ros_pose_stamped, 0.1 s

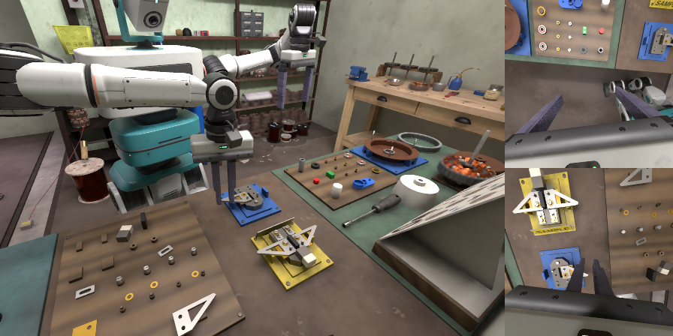R 455 -17 79, 0 1 -100, -48 -88 -1, 20. L 315 401 219, 0 0 -100, 0 -100 0, 128. Base. Camera 832 -282 444, -62 59 -52, 68 74 2
right_pose: {position: {x: 0.4553, y: -0.0171, z: 0.0794}, orientation: {x: -0.969, y: 0.247, z: -0.001, w: 0.003}}
right_gripper: {position: 0.0199}
left_pose: {position: {x: 0.3155, y: 0.4007, z: 0.2186}, orientation: {x: 1.000, y: 0.000, z: 0.000, w: 0.001}}
left_gripper: {position: 0.1280}
base: {forward: 0.0000, left: 0.0000, turn_left: 0.000}

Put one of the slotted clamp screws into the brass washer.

right_pose: {position: {x: 0.4748, y: -0.0793, z: 0.0774}, orientation: {x: -0.969, y: 0.247, z: -0.001, w: 0.001}}
left_pose: {position: {x: 0.3154, y: 0.4007, z: 0.2187}, orientation: {x: 1.000, y: 0.000, z: 0.000, w: 0.000}}
base: {forward: -0.0001, left: 0.0000, turn_left: 0.000}
